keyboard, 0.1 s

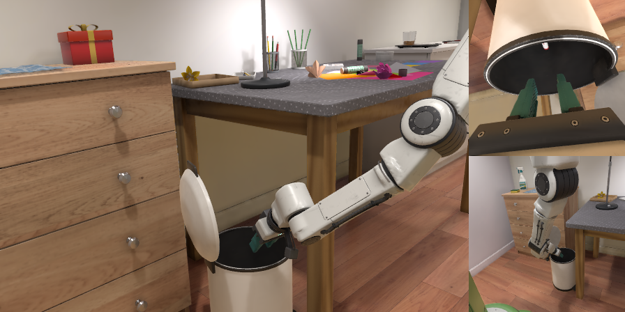R 46 544 985, -34 77 55, -85 0 -52, 35. Camera 919, -1 28 96, 100 5 0

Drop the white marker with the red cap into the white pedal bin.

> z14
